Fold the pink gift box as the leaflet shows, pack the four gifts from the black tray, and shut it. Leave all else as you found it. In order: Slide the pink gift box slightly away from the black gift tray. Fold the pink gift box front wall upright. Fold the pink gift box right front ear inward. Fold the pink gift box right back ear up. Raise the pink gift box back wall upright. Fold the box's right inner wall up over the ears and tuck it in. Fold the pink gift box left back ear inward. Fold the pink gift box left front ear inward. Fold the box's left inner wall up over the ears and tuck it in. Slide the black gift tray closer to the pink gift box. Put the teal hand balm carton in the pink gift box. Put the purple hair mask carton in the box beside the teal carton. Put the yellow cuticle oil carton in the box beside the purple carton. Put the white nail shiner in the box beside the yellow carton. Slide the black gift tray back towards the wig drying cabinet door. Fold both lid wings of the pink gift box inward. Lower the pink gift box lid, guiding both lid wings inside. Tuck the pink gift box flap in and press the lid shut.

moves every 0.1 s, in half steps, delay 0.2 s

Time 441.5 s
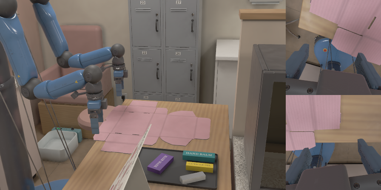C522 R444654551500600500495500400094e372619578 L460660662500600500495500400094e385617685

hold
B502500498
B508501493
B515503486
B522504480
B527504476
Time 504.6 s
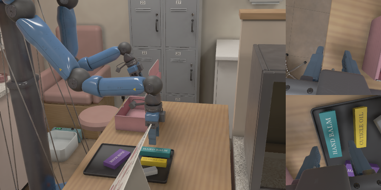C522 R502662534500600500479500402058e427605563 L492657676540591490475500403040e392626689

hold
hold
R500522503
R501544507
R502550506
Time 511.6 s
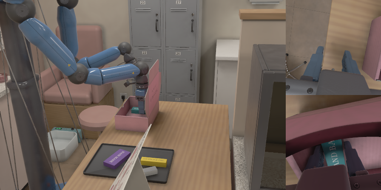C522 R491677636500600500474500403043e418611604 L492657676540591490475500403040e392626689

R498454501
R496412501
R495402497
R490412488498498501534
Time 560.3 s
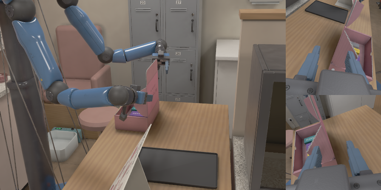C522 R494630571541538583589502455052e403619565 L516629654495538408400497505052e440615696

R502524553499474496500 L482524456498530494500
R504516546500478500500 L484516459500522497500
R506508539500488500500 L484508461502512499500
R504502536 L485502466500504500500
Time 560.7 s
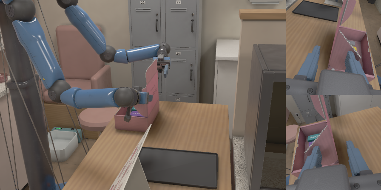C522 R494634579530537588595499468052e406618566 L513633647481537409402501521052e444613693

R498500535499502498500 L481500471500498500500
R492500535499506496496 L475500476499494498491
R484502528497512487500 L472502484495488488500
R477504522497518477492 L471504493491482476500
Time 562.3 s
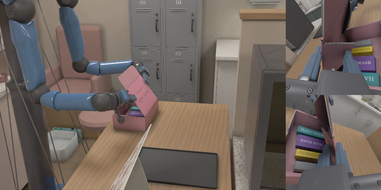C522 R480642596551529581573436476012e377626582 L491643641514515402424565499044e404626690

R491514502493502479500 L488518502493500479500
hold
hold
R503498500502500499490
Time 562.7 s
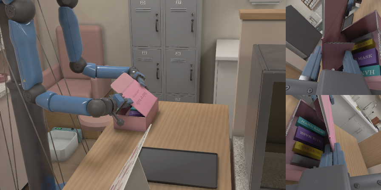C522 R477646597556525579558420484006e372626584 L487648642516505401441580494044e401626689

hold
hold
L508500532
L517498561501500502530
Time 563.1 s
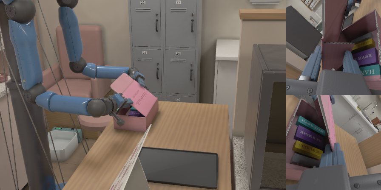C522 R477646596555526580558420485005e372626584 L487648642516505401441580494044e401626689

L516494557503498503500
L511488538505498506500
L502472519513494513500
L495458507521492522500
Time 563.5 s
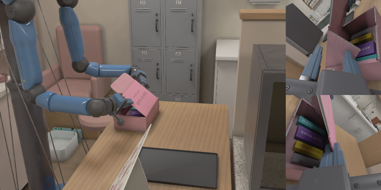C522 R477646596556526579558420485005e372626584 L490648651517506402440580495043e404626690

L491454502524490527500
L493452501524490527500
L493452501524490527500
R500500500 L494452502523490528500
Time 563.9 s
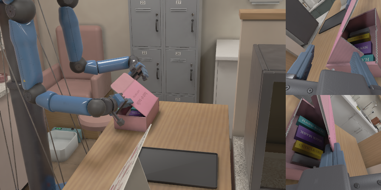C522 R477646596556525579558420485005e372626584 L489640654520523405429570502074e400626690

L496454501523490528500
L495458497524490527500
L489466483523492525500
L485474469520492525500
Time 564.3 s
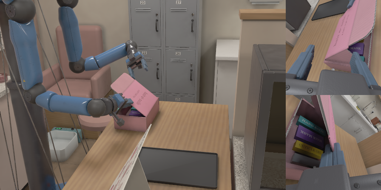C522 R477646596556525579558420485005e372626584 L488630654520544413415553507074e401626690

L481484448522490526500
L477494428523490528500
L475500419524490527500
L474500421524490527500
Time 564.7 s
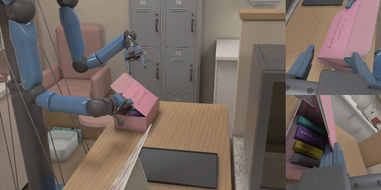C522 R477646596556525579558420485005e372626584 L485624647516563424406534508074e405626689

L475498422523490528500
L476500421522490526500
L475506419515494519500
L475514425509496511500
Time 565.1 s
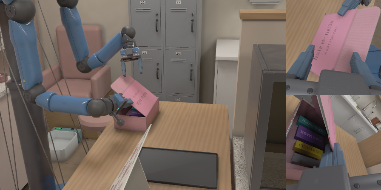C522 R477646596556525579558420485005e372626584 L479624630507578438401512505074e413625684

L469528456
L467542488
L474554503
L490560503
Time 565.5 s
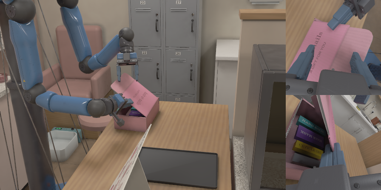C522 R477646596556525579558420485005e372626584 L473628615501584445400502502073e415624679

L510562500500500500500
L528558493
L542546488
L547532488
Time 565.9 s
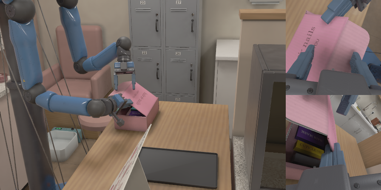C522 R477646596556526579557419486005e372626584 L471639615500584445400502502074e408625682

L531518493
hold
L506502501
hold
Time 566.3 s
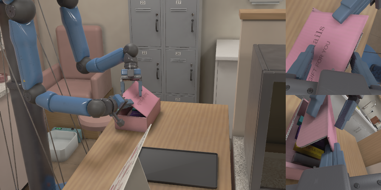C522 R478647596557526578558420485004e372626584 L478646613499584445400501503074e412624681

R495496504502498499500 L504504502500498497503
R491504505498498488500 L501514502498502491500
R487514506495498478500 L495522504497506484500
R485518507494498474500 L491526505495506481500
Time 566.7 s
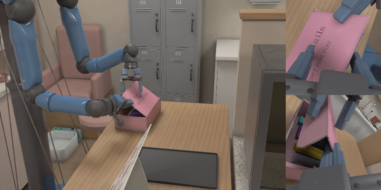C522 R477646596557525578557420484004e372626584 L478646613499584445400501503074e412624681

R484518508494496474500 L491526505493504479500
R485520507493498472500 L491528505495502481500
R487520506494498474524 L494528505494498484500
R493512504497498484500 L498520504497498490497
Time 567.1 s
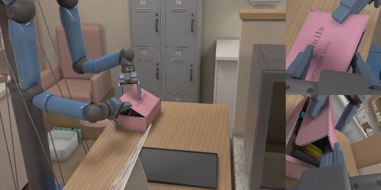C522 R475650597560519577543410489005e369626586 L476651613507581442401514508078e405626685

hold
hold
hold
R498500501 L501506502500498503500
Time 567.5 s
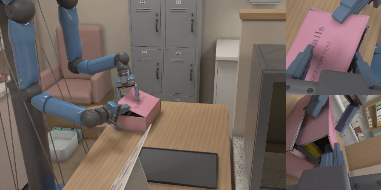C522 R474653597562515577532405493005e367626586 L475654614514579440403523507079e399626688

R499500498 L503504500500498503512
R486494483 L501504502501500507500
R471488462 L500502503502500512500
R457484445 L500502503503500513500
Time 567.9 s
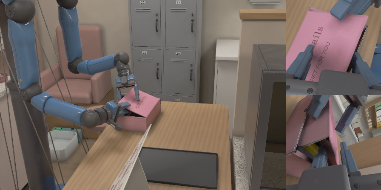C522 R473653597562514577531405492029e367626586 L475654614515579440403524507077e399626688

R451482437 L497502503505500512500
R457472445 L497498503505500512500
R464458457 L496498501505502512500
R468440461 L494498502503502510500
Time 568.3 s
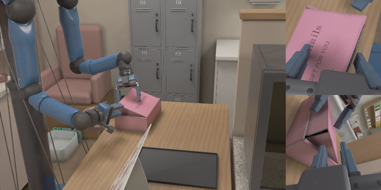C522 R464650586562514577531405492029e366626589 L475654614508581442402516509089e402626686

R472432466 L494500502503502513500
R482456478 L494512502507502521500
R495484494 L494524502509500526500
L496524501506500523500
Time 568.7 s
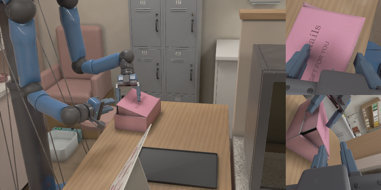C522 R457638577562514577531405492029e366626590 L474654614501583444401508510089e406625684

L498520501504500515500
R500500500
hold
hold
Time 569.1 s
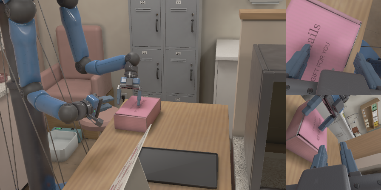C522 R457636576562514577531405492029e367626590 L473658614488585448401492510089e411625681

hold
hold
R500498500
hold
hold
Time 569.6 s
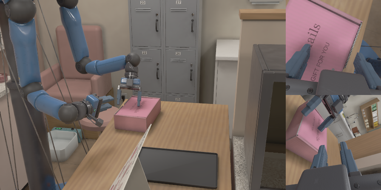C522 R456636576562514577531405492029e367626590 L473659614488585448401492510089e411625681

hold
L500478500
L500458503
L503456510
L505464522
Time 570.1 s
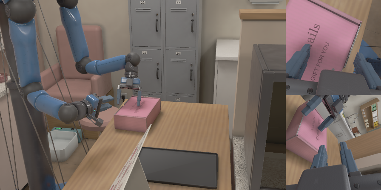C522 R456636576562514577531405492029e367626590 L473657615487585448401491510089e411625681

L509472549
L515476578
L517478590
L517478590499498498500
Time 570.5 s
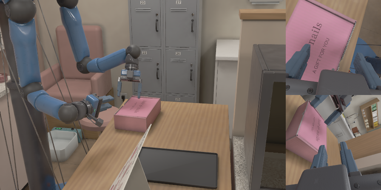C522 R456636576562514577531405492029e367626590 L474649621488585448401492510089e412624682

L518480588497494490500
L517480587494490484500
L516480588495488481500
L515480581496488483500
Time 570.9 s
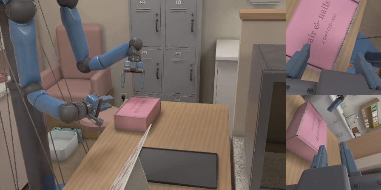C522 R457636576562514577531405492029e367626590 L478644640492584447400495508089e411625686

L509488549498494488500
L503498516
hold
L502500499
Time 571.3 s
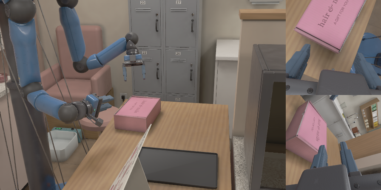C522 R456636576562514577531405492029e367626590 L481640656505582444400507500089e406626689

hold
hold
L498498501
hold
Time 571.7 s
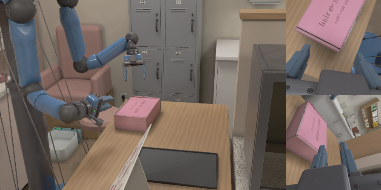C522 R457636576562514577531405492029e367626590 L482640656506583444400507501089e406626689

hold
hold
hold
hold
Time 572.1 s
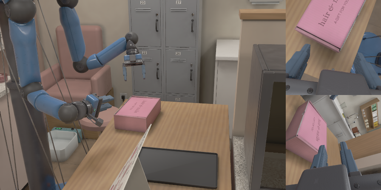C522 R456636576562514577531405492029e367626590 L481640657506583444400507501089e406626689

hold
hold
hold
hold
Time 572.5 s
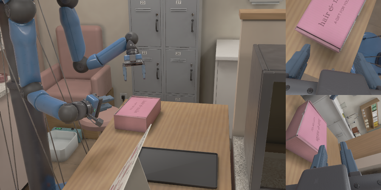C522 R456636576562514577531405492029e367626590 L481640657506583444400507501089e406626689

hold
hold
hold
hold
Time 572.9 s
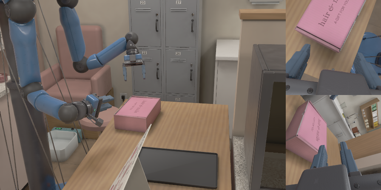C522 R456636576562514577531405492029e367626590 L481640657506583444400507501089e406626689

done
